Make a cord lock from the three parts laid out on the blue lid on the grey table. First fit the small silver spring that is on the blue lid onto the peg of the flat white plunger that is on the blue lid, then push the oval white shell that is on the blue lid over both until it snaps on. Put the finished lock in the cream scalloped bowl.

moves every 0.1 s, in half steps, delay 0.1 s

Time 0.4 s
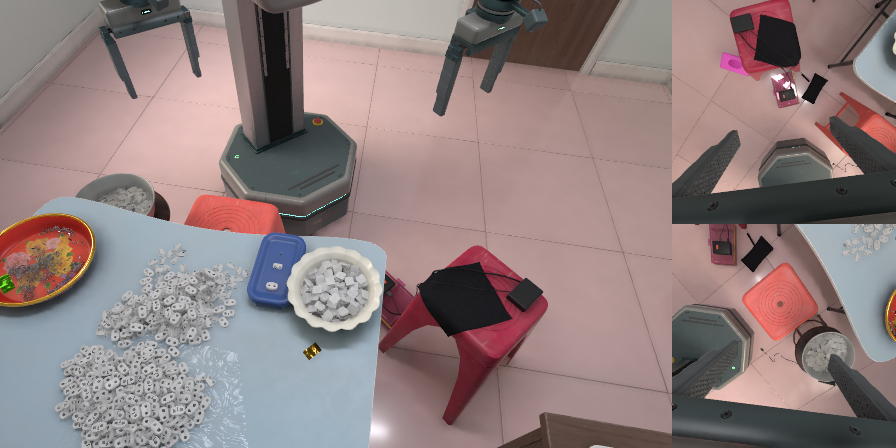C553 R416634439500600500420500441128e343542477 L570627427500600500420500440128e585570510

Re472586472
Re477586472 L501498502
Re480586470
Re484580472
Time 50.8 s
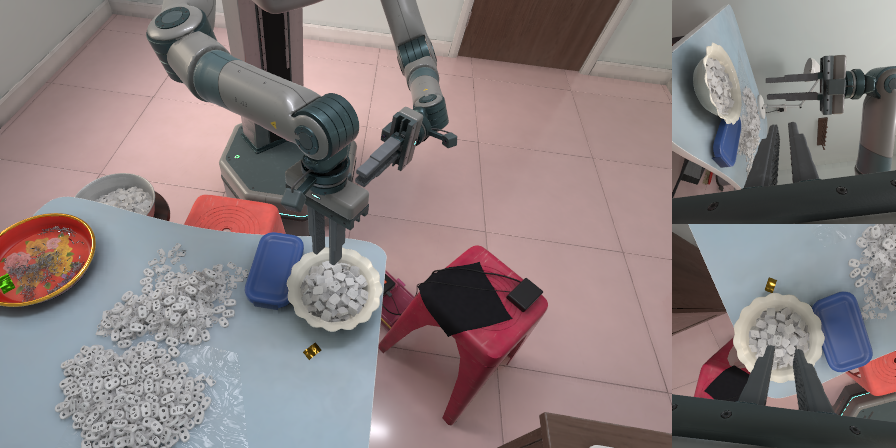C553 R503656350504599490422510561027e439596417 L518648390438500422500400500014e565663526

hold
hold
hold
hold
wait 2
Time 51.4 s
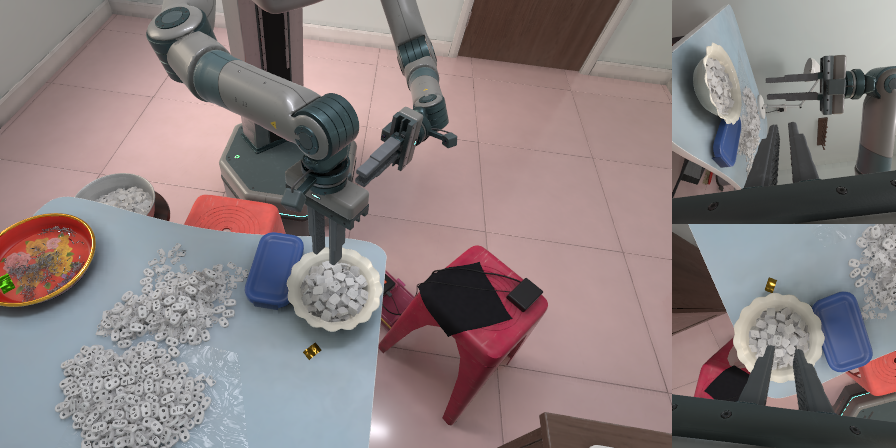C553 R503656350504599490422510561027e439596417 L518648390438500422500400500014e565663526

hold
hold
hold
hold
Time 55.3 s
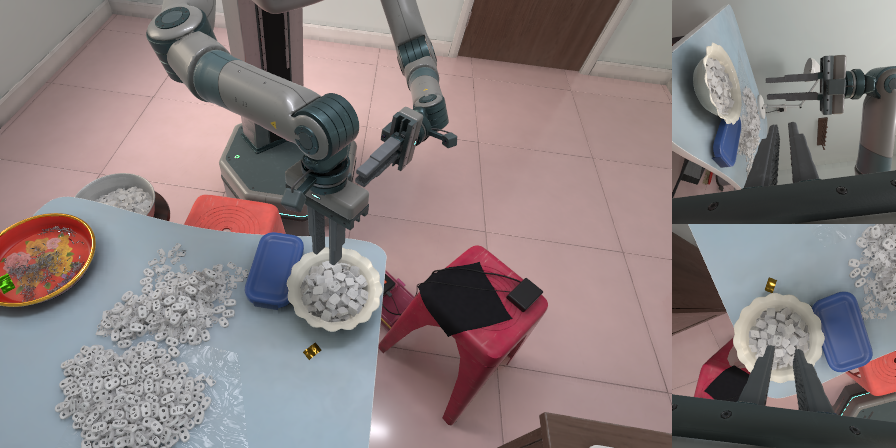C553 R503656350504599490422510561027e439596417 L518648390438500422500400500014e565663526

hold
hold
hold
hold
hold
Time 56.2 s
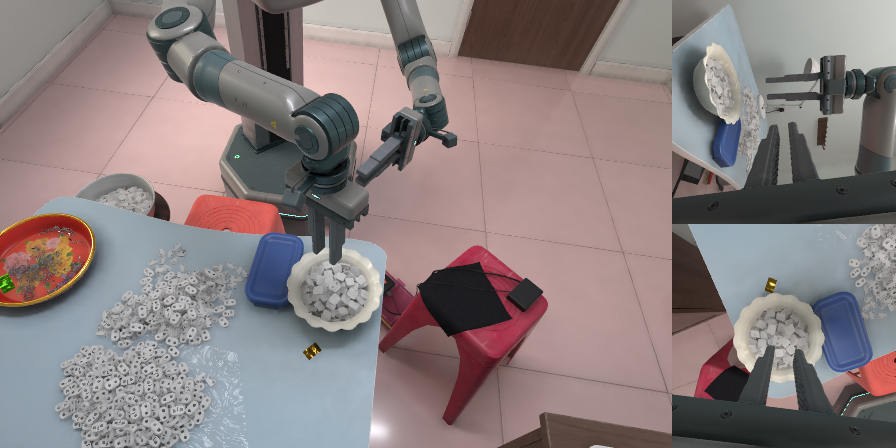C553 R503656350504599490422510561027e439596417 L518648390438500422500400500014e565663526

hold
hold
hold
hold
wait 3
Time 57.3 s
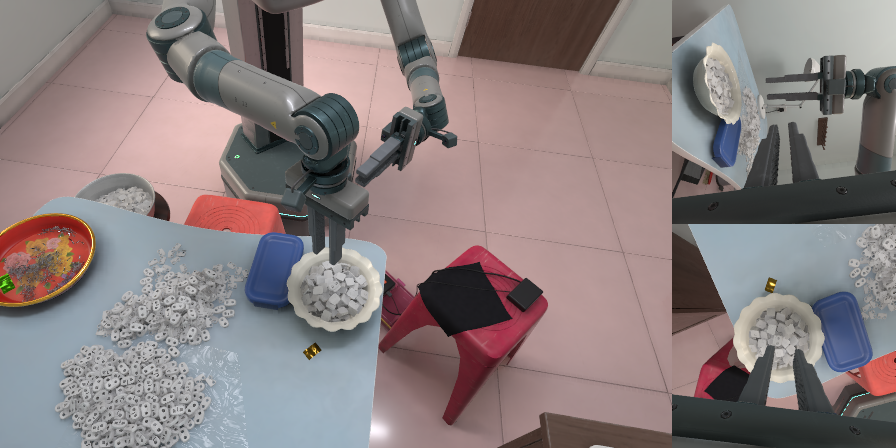C553 R503656350504599490422510561027e439596417 L518648390438500422500400500014e565663526

done
